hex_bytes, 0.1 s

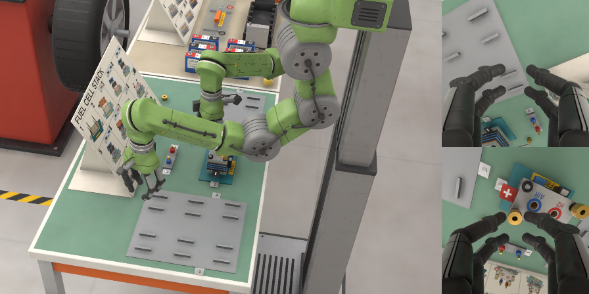R 25 1204 1370, 1 100 0, 26 0 -96, 24, tips 18 -20 146, 18 20 146, -18 18 146, -18 -18 146. L -151 1188 1127, -3 100 -1, -83 -2 56, 28, tips 18 22 147, 18 -22 147, -18 -22 147, -18 22 146. Base. Camera 1296, 3 67 74, 100 -5 0

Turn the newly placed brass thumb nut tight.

7FE8298027F57F3559CFB800800800800800800800800800800800800800800800800800800C72800800800800800800800800800800800800800800800
